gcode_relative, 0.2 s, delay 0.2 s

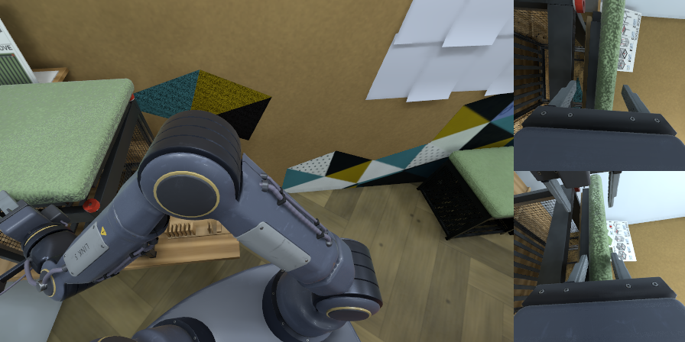R 417 335 464, 83 55 -5, 8 -2 100, 44. L 434 467 449, 100 -1 -6, 6 -2 100, 86. Base. Camera 39 -25 881, 53 -22 -82, -38 -92 0

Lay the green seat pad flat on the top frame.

T1 G91 G1 X-2.3 Y0.7 Z-13.4 A-0.5 B-1.4 C0.1 S29.0
T2 G91 G1 X-11.3 Y0.3 Z1.0
